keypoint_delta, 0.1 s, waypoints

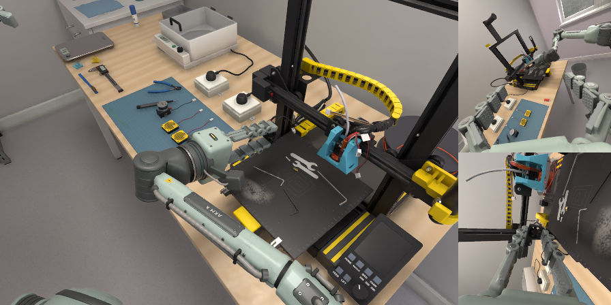R 54 400 407, 75 27 60, -26 96 -11, 30. L -403 214 446, 93 25 -26, -32 25 -91, 116. Camera 599, -3 74 67, 100 4 0

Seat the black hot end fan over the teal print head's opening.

R543519454499458498518452505 L500500500500500500500500500
